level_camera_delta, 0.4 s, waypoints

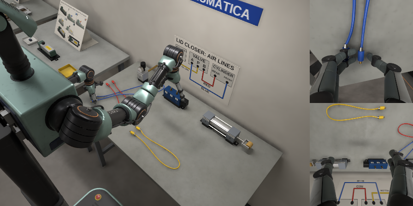R 77 872 897, 0 100 0, -75 0 67, 126, tips 0 -75 146, 12 74 147, -12 74 147. L -414 1152 1117, 0 100 0, 40 0 -92, 25, tips 0 22 146, 12 -20 146, -12 -20 146. Base. Camera 1173, -1 73 68, 100 1 0

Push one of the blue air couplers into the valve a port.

R500500500 L500505500t500500500i500500501m500500501
